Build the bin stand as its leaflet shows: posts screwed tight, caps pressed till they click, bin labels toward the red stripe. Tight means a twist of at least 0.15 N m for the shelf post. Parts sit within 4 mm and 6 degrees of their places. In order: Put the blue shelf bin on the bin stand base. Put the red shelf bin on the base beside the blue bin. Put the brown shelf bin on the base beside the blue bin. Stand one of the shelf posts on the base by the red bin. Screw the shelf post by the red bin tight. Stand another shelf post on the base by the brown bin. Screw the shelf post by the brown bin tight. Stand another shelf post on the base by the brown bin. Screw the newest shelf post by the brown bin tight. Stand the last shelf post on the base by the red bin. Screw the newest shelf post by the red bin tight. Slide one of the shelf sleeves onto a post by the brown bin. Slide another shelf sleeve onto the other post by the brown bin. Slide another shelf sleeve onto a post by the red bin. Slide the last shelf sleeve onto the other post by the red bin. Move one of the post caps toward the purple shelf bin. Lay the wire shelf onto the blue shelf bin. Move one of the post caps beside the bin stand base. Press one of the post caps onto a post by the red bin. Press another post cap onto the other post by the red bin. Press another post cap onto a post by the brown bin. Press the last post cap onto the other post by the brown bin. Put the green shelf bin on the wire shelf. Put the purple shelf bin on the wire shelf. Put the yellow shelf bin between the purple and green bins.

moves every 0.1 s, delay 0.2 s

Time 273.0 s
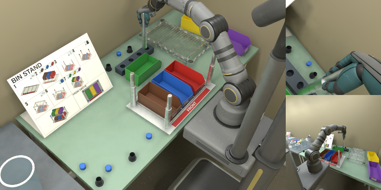C548 R504723573501600500415501553012t512522605i518546606m503546606e569675497

R568491474499458501500
R568498474499458500500
R568505474499458500500
R563517476499462500500
R552531481499468500500
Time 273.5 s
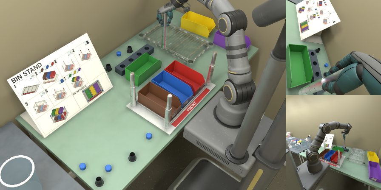C548 R529718563500600500400500503012t512521605i518545606m503546606e584667494

R537542486499478500500
R521548492499487500500
R510545496
R503538498
R501527499
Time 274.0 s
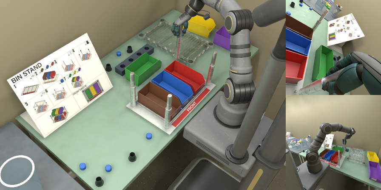C548 R546731557500600500405500469012t512521605i518545606m503546606e591666495

Rt503514496
hold
hold
hold
hold
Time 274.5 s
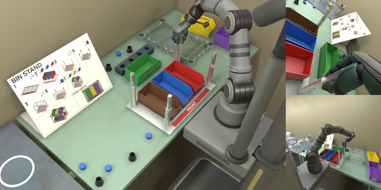C548 R546739557500600500405500468012t513522605i518546606m503546606e591668497

R499500500
R498501498
R497501496
R497501494
R497501494
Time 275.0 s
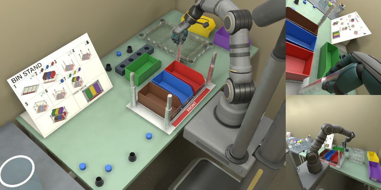C548 R546740556500600500405500468012t513522605i518546606m503546606e591668497

R498502496
R499503498
R499503500
R500503500
R500503500
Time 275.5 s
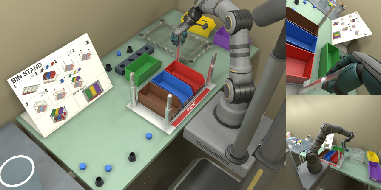C548 R545741555500600500405500468012t513522605i518546606m503546606e591667496

R500503500
R500503501
R500504502
R500504503
R500504503
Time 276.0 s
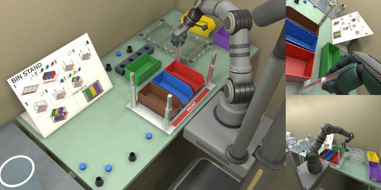C548 R545742555500600500405500468012t513522605i518546606m503546606e590668497

R500504503
hold
R500499500
hold
Rt501514497m500497498
hold
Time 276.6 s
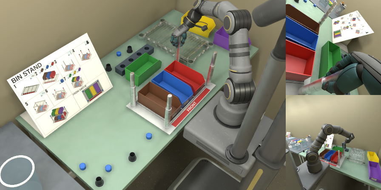C548 R545744556500600500405500468012t513522605i517545606m503546606e590669498

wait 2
R500499500500507500500
R500499501501516500500t502516495i499488495m501496498
R499499502501534500500
R499499502501551500500m501495498
R499499503500563500500i499487495
R500499503500568500500
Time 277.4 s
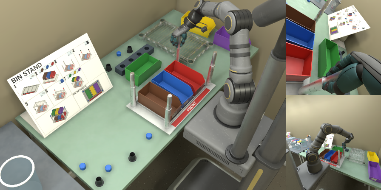C548 R545744556500600500402500481011t512522605i517545606m503546606e591667495

R501499503500565500500
R502499503501559500500
R503499502501553500500
R502499502501548500500
R502499502501543501500
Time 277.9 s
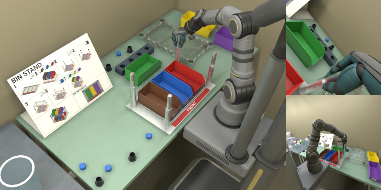C548 R545744557501600499421501561012t512522604i516546606m503547606e591659479

R502499501501541501500
R502499501501541500500
R503499501501546499500
R503499502501551499500
R504498502501559498500
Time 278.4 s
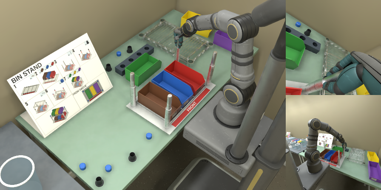C548 R545744557499600499469501595012t512523604i516546606m503547606e587658473

R505498501501565498500e456515504
R505498500501570498500e449521509
R505498499501572498500
R504498498501573498500
R503498498501573498500
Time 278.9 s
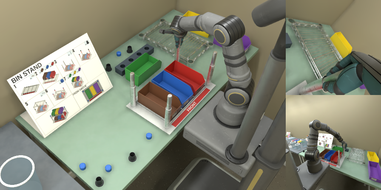C548 R546744558499600499544501590012t513522604i516546606m503547606e574661473

R503498497500572499500
R502499496500572500500
R502499496500572500500
R501499496499570500500t501516496m500496498
R500498496499554500500
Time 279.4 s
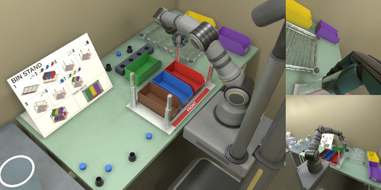C548 R547744558500600501599500513012t513522605i516546606m503546606e557676484

R500498497499533500500
hold
hold
hold
hold
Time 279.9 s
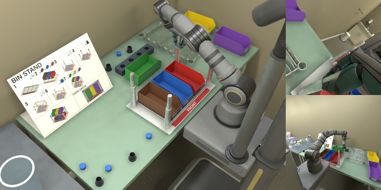C548 R548744557501600501586500449012t512522605i516545606m503546606e555687496

R498495499500493500500t500513497i501488496m500497499
R496492500500486500500t500506499i500495498m500499499
R496491500500475500500t500499500i499500500m500501500
R497493500500464501500i499501500
R497495500500450501500t499497500i499501500m500501500
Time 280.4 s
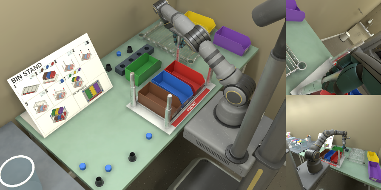C548 R547743557501600500588500452012t513522605i518546607m503547606e555687496

R498497500500438500500i499501499m500502499
R498498500500430499500t500495500i499503499m500505500
R498499500500426499500t500495500i500512497m500511500
R498500499500425499500t500498500i501515497m501509500
R498500499500425499500t500501499i502514496
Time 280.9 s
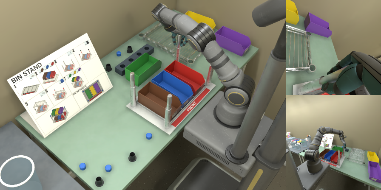C548 R547741557499600501599500512018t512519605i515550607m503550606e557676484

R499500499500424499500t500504500i502503499
R498501498500425499500i501497501
R498501498500428500500t500503500
R498501498499432500500
R499500499500439500500
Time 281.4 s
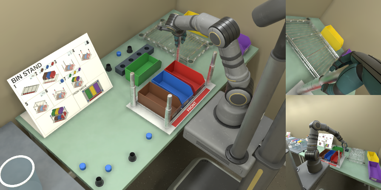C548 R547741557500600500545500589029t513519605i517561605m504559606e574661472

R500499500501447500500e529495503
R500498501502454501500
R501498502502457501500
R500498501501456501500e516501514
R499498501501453501500
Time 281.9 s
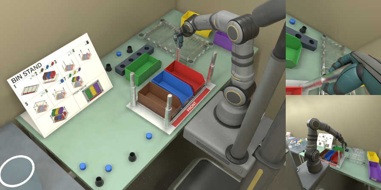C548 R546742556501600498468502595026t513520605i517559606m504559606e588657472

R499498502501449501500
R498497501501441502500
R498498501500434502500e511516543
R499499501500429502500
R500499501500427501500
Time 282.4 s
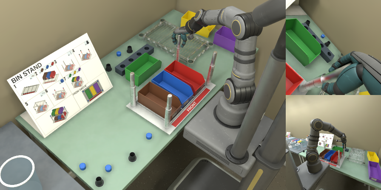C548 R546742556502600500418502557026t513520605i517559606m504559606e592659479

R501500500499426501500
R501500500499426500500
R501501500499427500500
R501501500499427500500
R502501500499427500500
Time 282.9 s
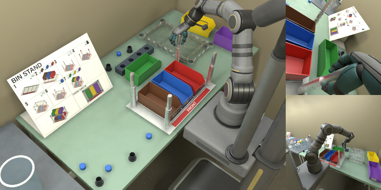C548 R546741557500600501406501465026t513520605i517559606m504559606e594669499

R501501500499432499500
R501501500499451499500
hold
R500500500500489499500
hold
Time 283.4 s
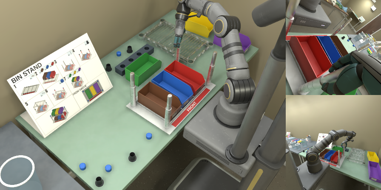C548 R546741557499600500471500404026t513520605i517559606m504559606e585686513

hold
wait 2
Ri500499500m500499500
Rt500505500i500494500m500494500
hold
Rt500505500i500494500m500494500
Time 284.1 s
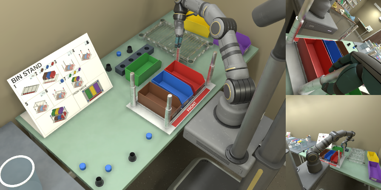C548 R546741557500600500481500402026t513520605i517558606m504559606e583688514

Rt500504500i500494500m500494500
Rt500499500i500494500m500494500
Ri500499500m500494500
Rt500505499i500496499m500498499
Rt501511497i500494497m500498498
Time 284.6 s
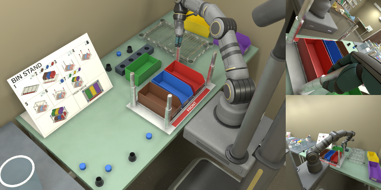C548 R546741557500600500481500402015t513524605i517552606m504550606e583688514

Rt501516496i500491497m500497498
Rt501512497i500492497m500497498
R500499500500513500500
R500500499500534500500
R500499499500554500500
R500499499500566500500t501511497
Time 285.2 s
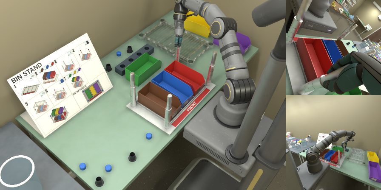C548 R546741557500600500475500403012t513525605i518551606m503549605e584687514

R500499500500571501500t502512496i499492497
R500499500500573501500t503514496i499491497m500496498
R500499500500574501500t504515495i499490497
R501499500500573501500i499491497
R501499500500573500500
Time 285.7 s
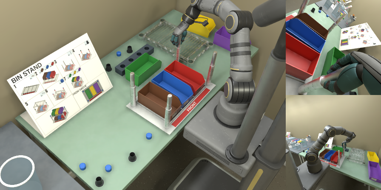C548 R546742557500600501410501457012t511525604i518550605m503549605e594673503

R501499500500573500500
R501499500500569500500
R501499500500563500500
R501500500501557500500
R501500500501550500500t505513496i499488496m501495498
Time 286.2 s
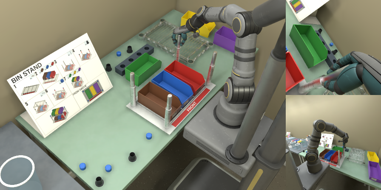C548 R546742557501600499413501549011t511526604i518551606m503550605e594660483

R500499500501545501500e488496480
R500499500501542501500
R499499499501542500500
R499499500501547499500e479502492
R500499500501552499500
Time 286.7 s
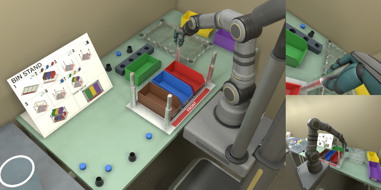C548 R546742557500600499461501592011t513527604i519552606m504550605e590657473

R500499501502559498500
R500499501502565498500
R500498501502570498500
R500498500501572498500
R500499500501572498500
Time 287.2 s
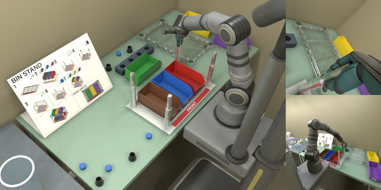C548 R546742557499600499534502594011t514527604i519551606m504549605e580659472

R500499500500572499500
R500499499500572499500
R500499499500572499500
R500499499499572499500
R500499500499571500500
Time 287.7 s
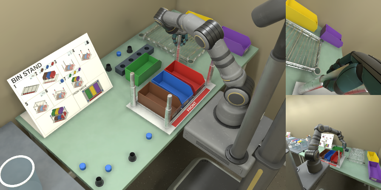C548 R546742557499600501597501525011t513525604i519550606m504548605e561671481

R500499500499556500500m500497499
R501499500499535500500
hold
hold
R501499500500502500500
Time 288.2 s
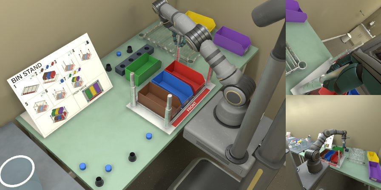C548 R546742557500600500587500451011t513526604i519550606m503548605e556686496

hold
hold
R501499500500494500500t503513496i498490496m500498499
R501500500500487500500t501506499i499495499m500499500
R500500500500476500500t500499500i501500500m500501500
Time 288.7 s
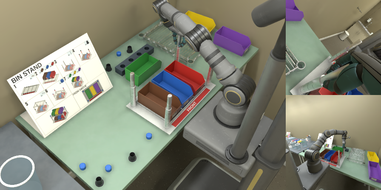C548 R546742557500600500586500448011t513525604i519550606m503548605e556688498

R500499500500465500500i501501500
R500500500500451500500t500499500i500502500m500502500
R500500500500440500500t500498500i500502500m500503500
R500499500500432500500t500496500i500504500m500504500
R500499500500428500500t499495500i500506500m500508500
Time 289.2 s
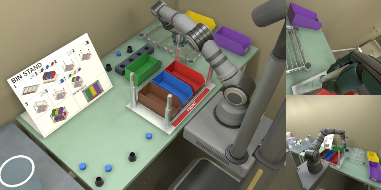C548 R546742557500600500599500486015t514523605i519552606m503550605e556682491

R500499500500426499500t499497500i499505499
R499500500500426499500t499500500
R499500499500426500500
R499500499500427500500
R499500499500430501500
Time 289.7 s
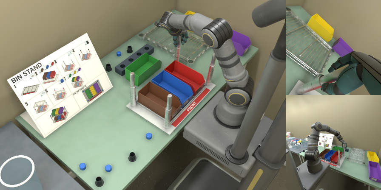C548 R547742557500600500568500573026t513519605i518558605m503558605e567665476

R499500499500434501500
R500500500500441501500
R500498501501449501500
R501498502502456501500e521497506
R501498503502459501500
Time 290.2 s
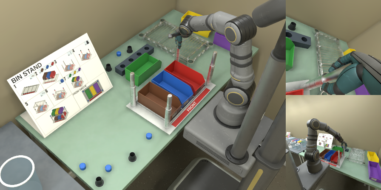C548 R546742556501600498485502599026t513520605i518558605m503558605e585658471

R502499503501458501500
R500498503500455501500e515503519
R499498502500452502500
R498497502500445502500
R498497502500437502500
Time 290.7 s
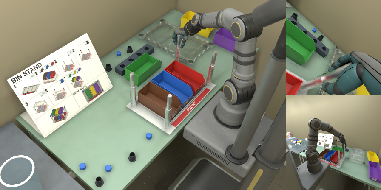C548 R547742556502600499433502574026t513520605i518558605m503558605e591658474

R498498502500431502500
R499499501499428502500
R500499501499427502500
R502500500499427501500
R502500500499427500500
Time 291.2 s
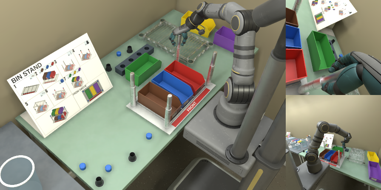C548 R546742556501600501400501498026t513520605i518558605m503558605e595663489

R502501500499427500500
R501500501499427499500
R501501501499430499500
R501500500499447499500
hold
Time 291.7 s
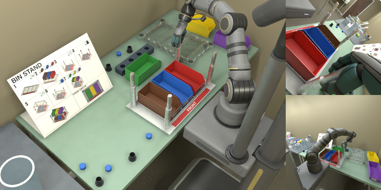C548 R546742556499600501446500416026t513520605i518558605m503558605e591679509

hold
hold
R500500500
hold
hold
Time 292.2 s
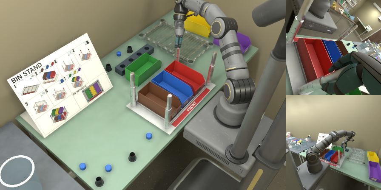C548 R546742556500600500480500402026t513520605i518558605m503558605e584687514

hold
Rt500507500i500496500m500495500
hold
Ri500496500m500495500
Rt500501499i500496500m500495500
R500500500500499500500t500500499i500496500m500495500
Ri500496500m500495500
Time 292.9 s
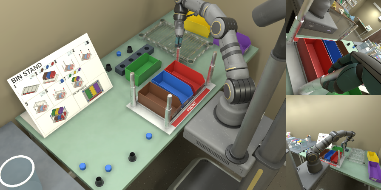C548 R546742557500600500480500402017t512524605i518554605m503553605e584687514

Ri500495500m500495500
Ri500495500m500500499
Rt501504499i500499499m500499499
Rt501509498i499496498m500497498
Rt501511498
Ri499495498
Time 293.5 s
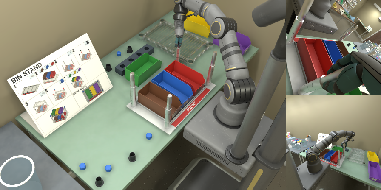C548 R546742556500600500481500402014t513523604i518550605m503550605e584688514

R500499500500510500500i500494498m501496499
R499500500500530500500
R499500501500550500500
R499500501500564500500
R500499501500570500500
R500499501500572501500t501511497i499493498m500495498
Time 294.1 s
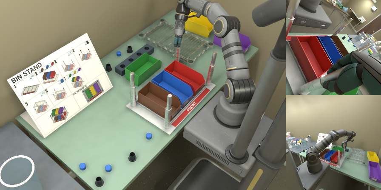C548 R546742557500600500459500409012t512525605i518550605m504549606e587684512

R500499501500573501500t501509497i499494498m500496498
R500500501500573501500t501511497i499493498
R501500501500573500500t501513496m500495498
R501500501500573500500i499492497
R501499501501570500500i499493497
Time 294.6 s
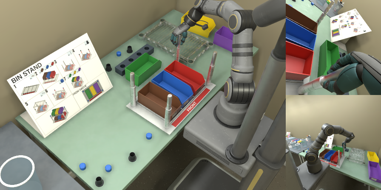C548 R546742557500600500402500481012t512524604i518550605m504549605e595667496

R502500501501564500500t502513496
R502500501501558500500
R502500500501551500500
R501499500501546501500
R500499500501542501500t501510497i499490497e486498484
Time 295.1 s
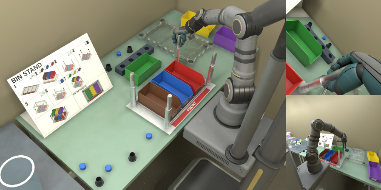C548 R546742557501600499425501566012t512526604i518551605m503549606e593658478

R500499500501541500500
R500500500500546499500e477501492
R500499501501552499500
R501499502501558498500
R501499502502564498500
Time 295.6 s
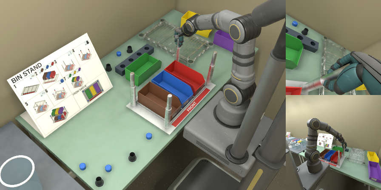C548 R546742557499600498475501597012t513527604i518552605m503550606e588657472

R501499501502569498500
R501499501502572498500
R501499500501572498500
R501499500500572498500
R500499499500572499500
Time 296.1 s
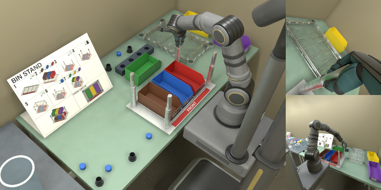C548 R546742557498600500556501583012t513525604i518551605m503549606e573662474

R500499499500572499500
R500499499500572500500
R500499499499572500500
R500499499499560500500
R500499499499539500500
